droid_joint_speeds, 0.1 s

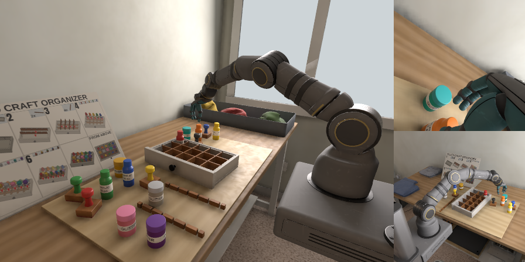R joints 8 57 -31 57 36 36 -14, 649 -249 132, 0 1 -100, 89 -45 0, 36, tips 12 15 104, 18 64 105, 4 64 105. Torso joints 507. Base. Camera 121 638 421, 48 -82 -32, -86 -52 4

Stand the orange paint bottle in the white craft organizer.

[0.04, 0.02, 0.02, -0.06, -0.01, 0.03, 0.00, 0.55, 0.000, 0.000, 0.000, 0.000, 0.000, 0.000, 0.000, 0.000, 0.000, 0.000, 0.000, 0.000, 0.00]
